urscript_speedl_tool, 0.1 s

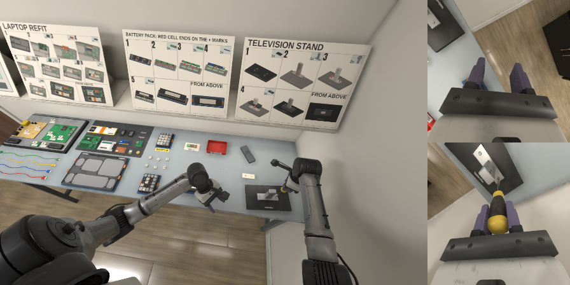R 330 715 256, 0 100 0, 48 0 88, 29. L 9 731 181, 41 82 -41, -71 0 -71, 50. Base. Head 40 56. Camera 912, 0 83 56, 100 0 0

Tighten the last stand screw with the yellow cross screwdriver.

speedl(in_tool([0.005, 0.008, -0.005, 0.03, -0.01, -1.94]), a=5) # right
rq_move(254) # right
speedl(in_tool([0.000, 0.000, 0.000, 0.00, 0.00, 0.00]), a=5) # left
rq_move(121) # left
set_base([0.000, 0.000, 0.00])
set_head([0.00, 0.00])
